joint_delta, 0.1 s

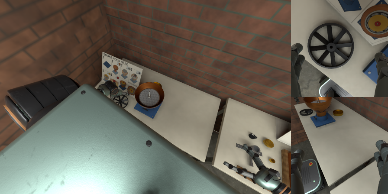R joints -23 54 88 125 -60 -16, 387 -342 279, 36 81 -47, 92 -39 3, 126, tips 0 -75 146, 12 74 147, -12 74 147. L joints -23 38 92 27 -56 142, 344 481 118, 24 15 -96, 71 -70 7, 126, tips 0 76 146, 12 -74 146, -12 -74 146. Torso joints 933. Base. Camera 104 38 916, 39 29 -87, 59 -81 0

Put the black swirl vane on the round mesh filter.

R500500500500500499500 L575454369515486449500t500500500i500501500m500500500 B500500500
